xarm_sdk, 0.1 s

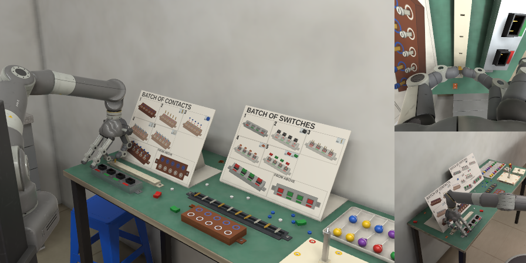R 693 -114 30, -5 4 -100, -78 63 7, 5, tips 0 -15 159, 30 125 156, 0 13 161, -30 125 157. Base. Camera -936 -588 760, 93 8 -35, 8 -100 -1
arm.set_servo_cartesian([692.6, -114.1, 29.7, 176.1, 0.1, -129.0])
arm.set_gripper_position(31)
arm.move_thumb(0.0, -15.3, 158.5)
arm.move_index(30.3, 125.0, 156.5)
arm.move_middle(0.0, 13.5, 160.9)
arm.move_ring(-30.3, 124.7, 157.0)
base.move(0.0, 0.0, 0.0)

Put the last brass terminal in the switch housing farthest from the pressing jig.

arm.set_servo_cartesian([692.6, -114.0, 29.2, 176.1, 0.1, -129.0])
arm.set_gripper_position(12)
arm.move_thumb(0.0, -15.5, 157.3)
arm.move_index(30.3, 121.5, 159.0)
arm.move_middle(0.0, 10.4, 158.7)
arm.move_ring(-30.3, 123.2, 158.2)
base.move(-0.1, 0.0, 0.0)
